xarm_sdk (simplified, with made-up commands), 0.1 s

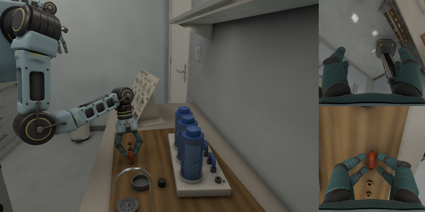R 279 -359 48, -9 -19 -98, -75 66 -6, 24, tips 18 -20 131, 19 20 131, -19 20 131, -19 -20 131. L 447 320 405, 0 0 -100, 0 -100 0, 112, tips 19 66 131, 19 -66 131, -19 -66 131, -19 66 131. Base. Camera -249 -842 470, 79 52 -32, 55 -84 0
right.set_servo_cartesian([279.1, -358.8, 48.0, -176.5, -12.0, -132.1])
right.set_gripper_position(184)
right.move_thumb(18.4, -20.4, 131.1)
right.move_index(18.6, 20.0, 130.9)
right.move_middle(-18.6, 20.4, 130.9)
right.move_ring(-18.6, -19.8, 130.8)
left.set_servo_cartesian([447.4, 320.0, 405.0, 179.9, 0.1, 0.1])
left.set_gripper_position(850)
left.move_thumb(18.6, 66.1, 131.0)
left.move_index(18.6, -66.1, 131.0)
left.move_middle(-18.6, -66.1, 131.0)
left.move_ring(-18.6, 66.1, 131.0)
base.move(0.0, 0.0, 0.0)

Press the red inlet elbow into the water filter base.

right.set_servo_cartesian([279.5, -358.9, 39.4, -176.3, -11.8, -132.1])
right.set_gripper_position(187)
right.move_thumb(18.4, -20.7, 131.7)
right.move_index(18.6, 20.6, 130.8)
right.move_middle(-18.6, 20.8, 130.6)
right.move_ring(-18.6, -20.9, 130.9)
left.set_servo_cartesian([447.6, 320.1, 405.0, 179.9, 0.1, 0.1])
base.move(0.0, 0.1, 0.0)
